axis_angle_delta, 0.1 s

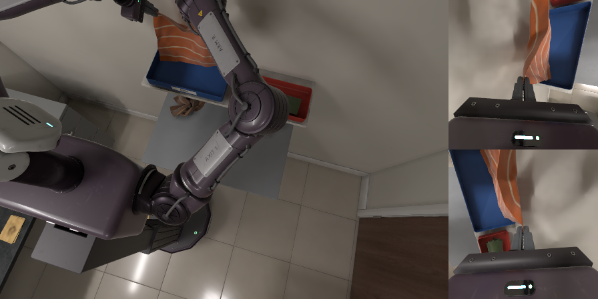R 639 -154 1395, 48 11 -87, 88 1 48, 2. L 638 60 1394, 48 -20 -85, -87 0 -49, 2. Base. Camera 62 -351 2041, 27 8 -96, 28 -96 0

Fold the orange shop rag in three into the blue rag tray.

right position: 1.4 0.0 -0.9; rotation: 0.30 -0.95 0.04 0.9; gripper: 0.3
left position: 1.4 0.0 -0.8; rotation: 0.38 -0.92 -0.10 0.9; gripper: 0.2
base: 0.0 0.0 0.0
